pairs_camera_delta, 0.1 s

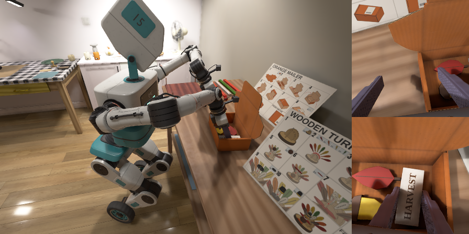R 265 104 840, 42 77 48, -8 56 -83, 44. L 254 -78 952, 58 66 47, 4 55 -83, 112. Base. Camera 585, 0 -83 -56

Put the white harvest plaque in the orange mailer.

R: position x=+0 y=+5 z=+2 rotation rx=+0.0 ry=+1.7 rz=+1.1 grip=-10 | L: grip=-1 | base forward=+0 left=+0 turn_left=+0.0
